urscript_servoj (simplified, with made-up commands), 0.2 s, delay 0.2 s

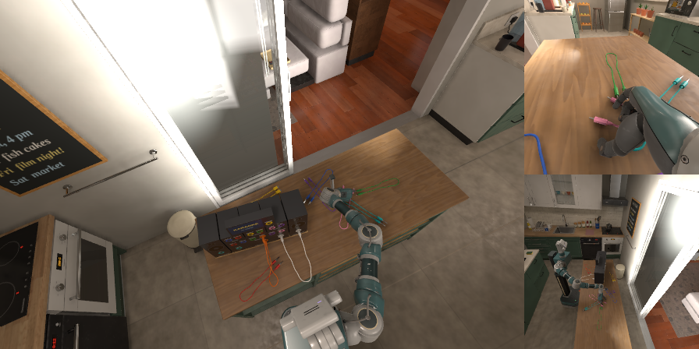R joints 76 29 -100 50 -139 79 -24, 732 -355 866, 53 -17 -83, -29 -96 1, 41, tips 15 7 122, 15 83 118, 7 44 74, -10 40 66, -21 39 59. Torso joints 709. Base. Camera 95 43 2213, 54 5 -84, -13 -98 -14
servoj([1.3339, 0.5007, -1.7529, 0.8750, -2.4216, 1.3720, -0.4244])
rq_move(146)
set_thumb([0.015, 0.007, 0.122])
set_index([0.015, 0.083, 0.118])
set_middle([0.007, 0.044, 0.074])
set_ring([-0.010, 0.040, 0.066])
set_little([-0.021, 0.039, 0.059])
set_torso([0.709])
set_base([0.000, 0.000, 0.0000])

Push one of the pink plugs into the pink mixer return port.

servoj([1.3265, 0.4628, -1.7512, 0.7937, -2.4155, 1.3408, -0.4554])
rq_move(208)
set_thumb([0.017, 0.025, 0.107])
set_index([0.017, 0.069, 0.107])
set_middle([0.007, 0.043, 0.073])
set_base([0.000, 0.000, -0.0001])
